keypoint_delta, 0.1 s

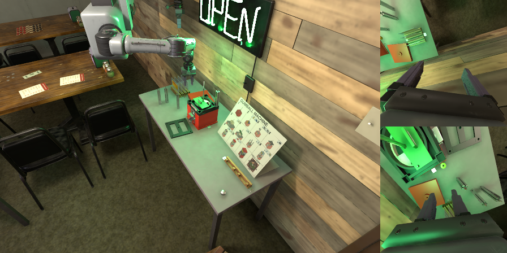R -12 877 1345, 0 100 0, -98 0 -18, 38. L -89 642 1840, 0 100 0, -5 0 100, 94. Base. Camera 1854, 0 70 72, 100 0 0

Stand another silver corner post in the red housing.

R450529510500500497500500503 L500500500 B500500500
